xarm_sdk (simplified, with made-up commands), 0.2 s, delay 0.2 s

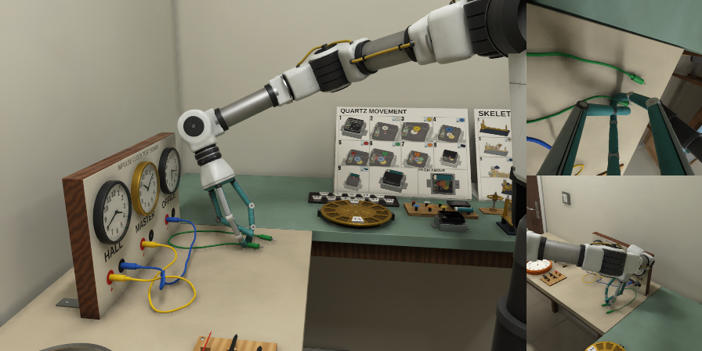R 476 -353 12, -39 21 -90, -79 42 44, 15, tips 0 28 181, 7 2 200, -7 2 200. Camera 405 567 433, 3 -96 -27, -100 -3 0
arm.set_servo_cartesian([476.3, -353.4, 12.0, 153.7, 0.1, -118.1])
arm.set_gripper_position(72)
arm.move_thumb(0.0, 27.8, 180.9)
arm.move_index(6.5, 1.6, 200.2)
arm.move_middle(-6.7, 1.8, 200.3)

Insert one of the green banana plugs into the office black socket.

arm.set_servo_cartesian([477.2, -354.6, 7.9, 153.9, 0.1, -118.1])
arm.set_gripper_position(136)
arm.move_thumb(0.0, 27.9, 180.9)
arm.move_index(-16.9, 0.1, 189.6)
arm.move_middle(16.5, -1.5, 189.9)
